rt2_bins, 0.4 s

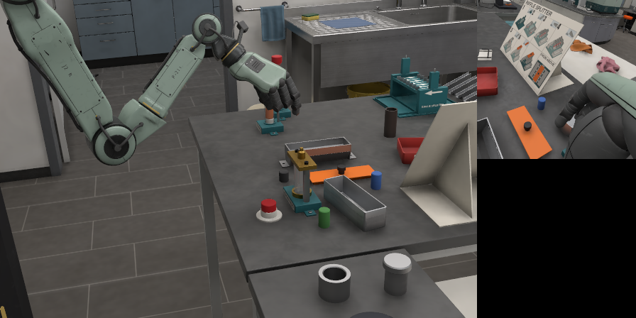R 604 -187 197, 42 4 -91, 16 -99 3, 39, tips 19 16 149, 20 96 150, 8 52 89, -14 49 80. Base. Camera -282 -1165 647, 55 73 -41, 78 -62 -5

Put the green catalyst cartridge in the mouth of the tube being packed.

0 90 64 118 132 107 102 168 128 128 128 128 128 128 128 128 128 128 128 128 128 128 128
